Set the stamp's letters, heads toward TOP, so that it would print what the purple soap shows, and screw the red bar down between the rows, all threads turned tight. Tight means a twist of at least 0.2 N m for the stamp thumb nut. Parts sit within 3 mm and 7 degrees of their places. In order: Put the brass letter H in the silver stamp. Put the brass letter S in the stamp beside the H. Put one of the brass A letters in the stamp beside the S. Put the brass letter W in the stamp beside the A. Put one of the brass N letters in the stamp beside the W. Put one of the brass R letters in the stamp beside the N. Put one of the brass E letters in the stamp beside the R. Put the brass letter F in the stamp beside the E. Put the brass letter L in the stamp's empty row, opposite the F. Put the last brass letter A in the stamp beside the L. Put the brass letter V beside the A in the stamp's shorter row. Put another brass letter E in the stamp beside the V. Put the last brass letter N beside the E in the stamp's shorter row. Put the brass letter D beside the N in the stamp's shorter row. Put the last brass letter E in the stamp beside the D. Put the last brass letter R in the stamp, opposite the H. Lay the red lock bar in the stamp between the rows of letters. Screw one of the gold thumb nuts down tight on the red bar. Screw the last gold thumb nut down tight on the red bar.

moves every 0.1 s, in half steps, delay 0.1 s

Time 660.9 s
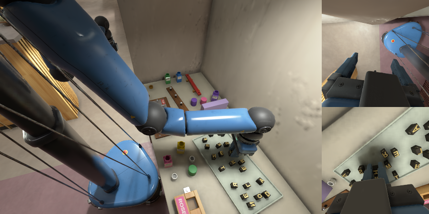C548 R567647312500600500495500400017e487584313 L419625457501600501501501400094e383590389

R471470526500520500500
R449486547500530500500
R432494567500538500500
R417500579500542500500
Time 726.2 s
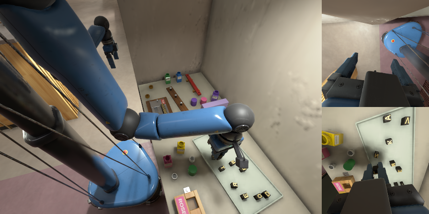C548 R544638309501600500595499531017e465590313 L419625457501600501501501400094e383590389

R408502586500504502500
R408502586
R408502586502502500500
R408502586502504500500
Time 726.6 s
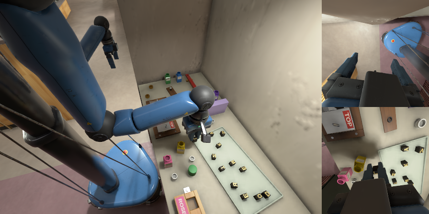C548 R524638328500600499596500529017e446591312 L419625457501600501501501400094e383590389

R406502588
R408502588502502502500
R414502583502502502500
R424508572502502502500
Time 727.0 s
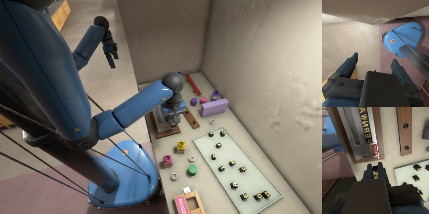C548 R504638347501600499596499527017e437590304 L419625457501600501501501400094e383590389

R439518558502502502500
R459536540500502502500
R480548521
R493540509
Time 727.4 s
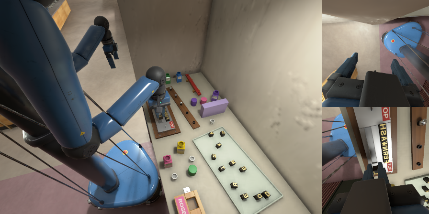C548 R490642360500600499597500526017e439589299 L419625457501600501501501400094e383590389

R498524502
R500510500
hold
hold
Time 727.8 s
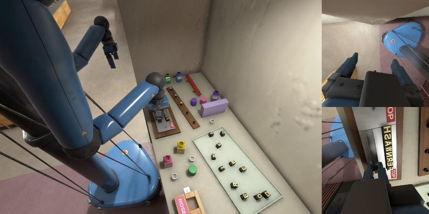C548 R490648361500600500597500525017e439589298 L419625457501600501501501400094e383590389

R500500498
R499502496
R501506496
R500508498
R500508500
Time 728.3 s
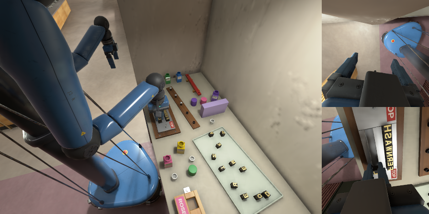C548 R490649360500600500597500525017e439589298 L419625457501600501501501400094e383590389

R500508498
R500508498
R500506498
R500504498
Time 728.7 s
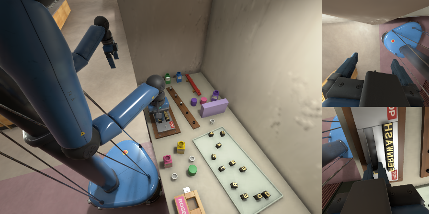C548 R490651360500600500597500526017e439589298 L419625457501600501501501400094e383590389

R500502498
hold
hold
R500502500500500500510
R500502500500500500506
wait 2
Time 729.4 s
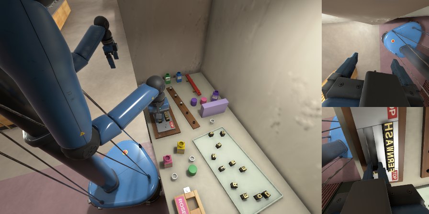C548 R490651360500600500597500526017e439589298 L419625457501600501501501400094e383590389

R500500500
hold
R500494500
R500488500
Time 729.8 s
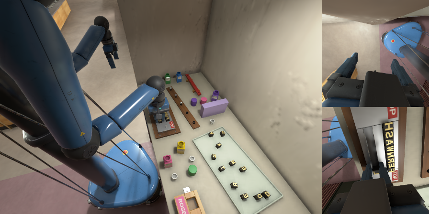C548 R490651360500600500597500526023e439589298 L419625457501600501501501400094e383590389

R500478500
R502462498
R513460494
R533472488
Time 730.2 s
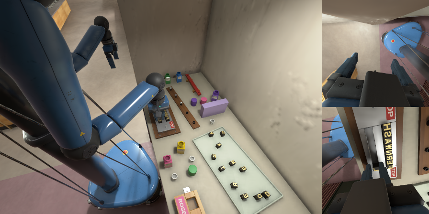C548 R490646359500600500597500526023e439589298 L419625457501600501501501400094e383590389

R556486479500498500500
R581494470
R600498463500498500500
R610500458
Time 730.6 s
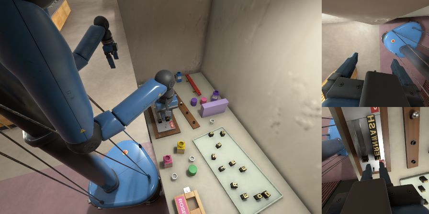C548 R502642355500600500596500526023e440590304 L419625457501600501501501400094e383590389

R614500457500496498500
R613500455
R611500456498498500500
R612500458498498500500
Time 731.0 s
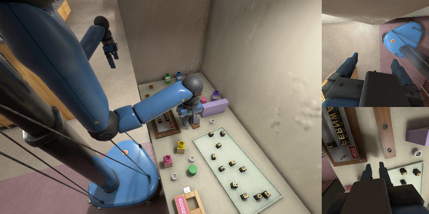C548 R526642345500600501596500528023e452591314 L419625457501600501501501400094e383590389

R600504461498496498500
R583514467
R558520479500498498500
R531520490
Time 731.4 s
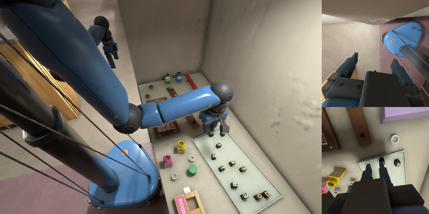C548 R547644337500600500595500530023e470589318 L419625457501600501501501400094e383590389

R512514497
hold
R500500500
hold
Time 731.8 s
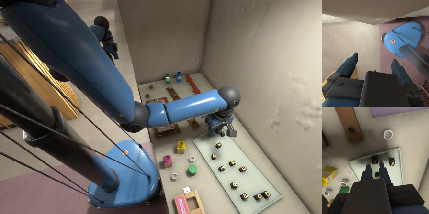C548 R551647335500600500595500531023e473589318 L419625457501600501501501400094e383590389

hold
R500506500
R500512500500502500500
R500516500
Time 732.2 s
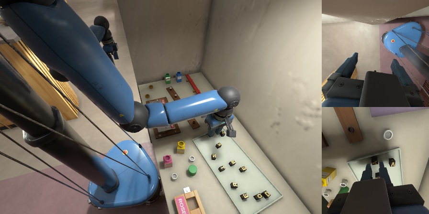C548 R551648335500600500595500531023e473589318 L419625457501600501501501400094e383590389

R500520500
R500520500
R500516500500500500477
hold
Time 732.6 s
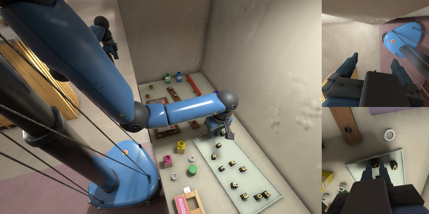C548 R552652335500600500595500530023e473589318 L419625457501600501501501400094e383590389

hold
hold
R498500500
hold
R500498500
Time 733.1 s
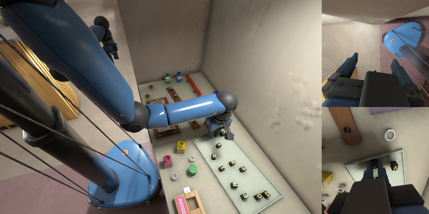C548 R551653335500600500595500530017e473588318 L419625457501600501501501400094e383590389

R500492500
R500482500
R498464500500502500500
R496448502500508500500
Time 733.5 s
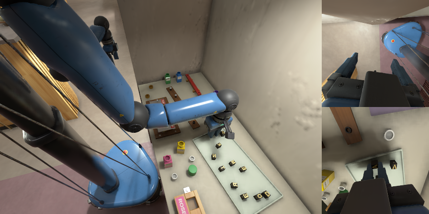C548 R551650335500600500595500530017e473589318 L419625457501600501501501400094e383590389

R485454506500532500500
R471470512500558500500
R452486522500582500500
R435496528500598502500
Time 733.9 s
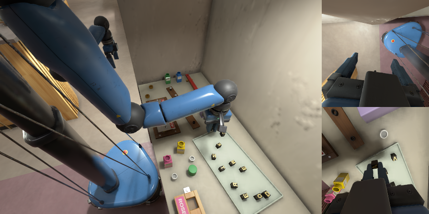C548 R547641337501600500600499498017e470589318 L419625457501600501501501400094e383590389

R425500532500602502500
R424500534500602500500
R426500534502600500500
R428500533502598500500
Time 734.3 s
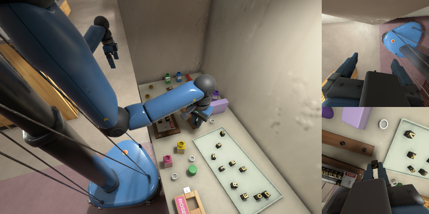C548 R531641345501600499571499429017e458591316 L419625457501600501501501400094e383590389

R428500533500598502500
R427500531500598502500
R429500531502596500500
R429500531502594500500
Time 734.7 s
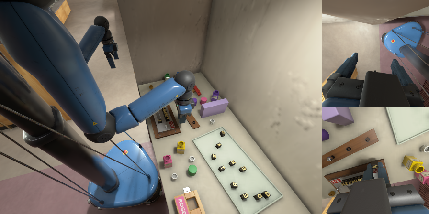C548 R515641352500600499504499400017e448591311 L419625457501600501501501400094e383590389

R431500531502592500500
R433500531500592500500
R433500531500590502500
R439500528502592502500
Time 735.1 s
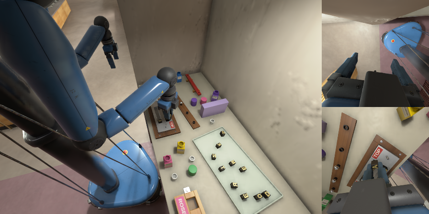C548 R500641359501600499439500420017e442590305 L419625457501600501501501400094e383590389

R446502523502592500500
R462512517500574500500
R477526511500548502500
R491528505502526502500
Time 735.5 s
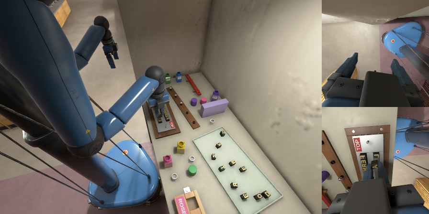C548 R489643363500600499405500468017e441590300 L419625457501600501501501400094e383590389

R496524501
R500514500
hold
hold
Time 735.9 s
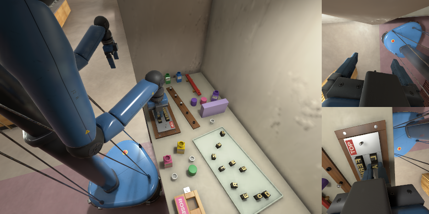C548 R489648364500600500403500475017e441590299 L419625457501600501501501400094e383590389

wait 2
R500500498
R501502496
R501504494
R501506496
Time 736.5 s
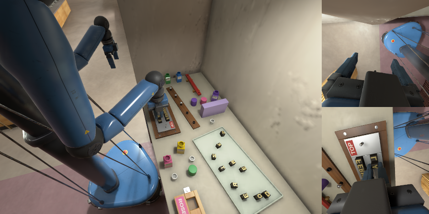C548 R489648363500600500403500475017e441589299 L419625457501600501501501400094e383590389

R500508498
R500510500
R500510498
R502506498
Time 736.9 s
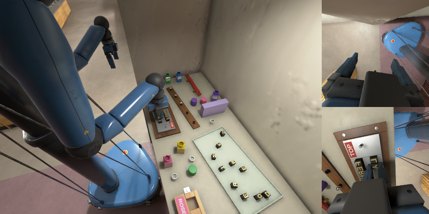C548 R489650363500600500403500475017e441589299 L419625457501600501501501400094e383590389

R500504498
hold
hold
R500502498500500500510
R500502500500500500506
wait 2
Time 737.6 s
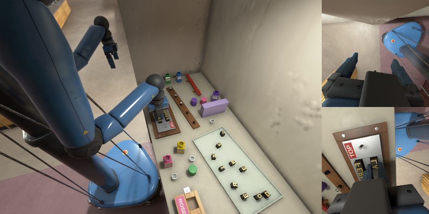C548 R489651363500600500403500475017e440589299 L419625457501600501501501400094e383590389

hold
hold
R500496500
R500488500
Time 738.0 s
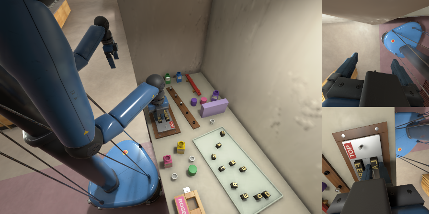C548 R489651363500600500403500475023e440589299 L419625457501600501501501400094e383590389

R500478498
R504470498498496500500
R514468496500488500500
R537480489500474500500
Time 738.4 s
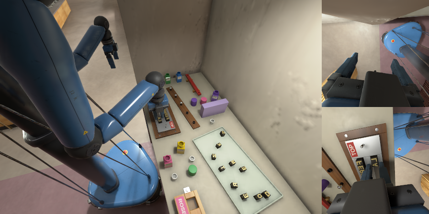C548 R489647362500600500404500474023e440589299 L419625457501600501501501400094e383590389

R562492482500458500500
R591498472500446500500
R611500466500440498500
R620500463498440498500
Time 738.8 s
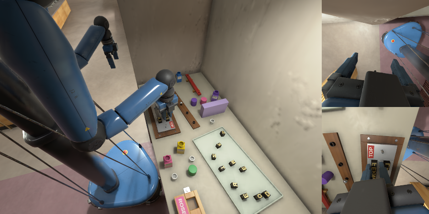C548 R502644358500600501415500447023e443590306 L419625457501600501501501400094e383590389

R624500460498440500500
R626498460500438500500
R626498462500438498500
R624498462498440498500
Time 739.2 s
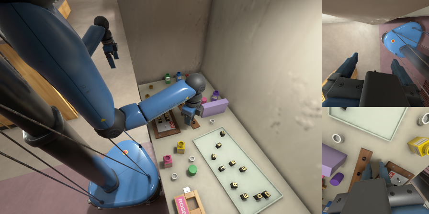C548 R529644350499600501448500415023e457591316 L419625457501600501501501400094e383590389

R622500462498440498500
R615500465500438498500
R599498469500442498500
R568500479500454498500
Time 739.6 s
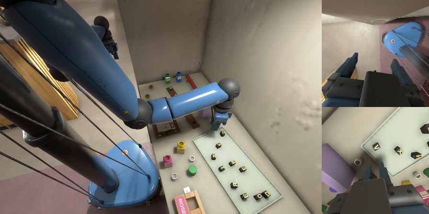C548 R556644341500600500492500400023e478587321 L419625457501600501501501400094e383590389

R541506489500470498500
R518512496500484500500
R504512499
R498508500
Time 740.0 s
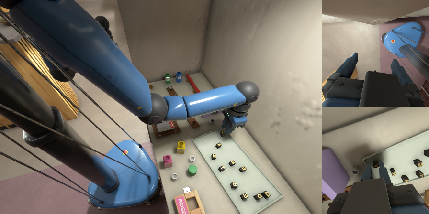C548 R566646338500600500517500401023e488583321 L419625457501600501501501400094e383590389

hold
hold
R500506500500498498500
R502512500500496498500
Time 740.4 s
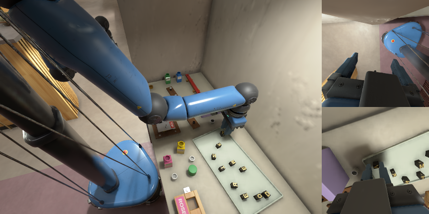C548 R566647338500600500517500401023e488583321 L419625457501600501501501400094e383590389

R500518500
R500520500
R500520500
R500514500500500500477
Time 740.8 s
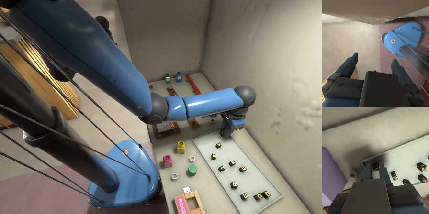C548 R566651338500600500519500402023e488583321 L419625457501600501501501400094e383590389

R500508500
hold
hold
hold
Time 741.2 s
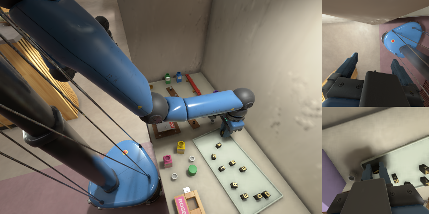C548 R566653338500600500519500402017e489583321 L419625457501600501501501400094e383590389

hold
R500498500
R500492500
R500482500
R500466500
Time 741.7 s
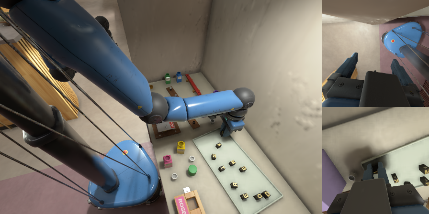C548 R566652338501600500519500402017e488583321 L419625457501600501501501400094e383590389

R498452500
R496456501500498500500
R490468503498492502500
R473482509498476502500
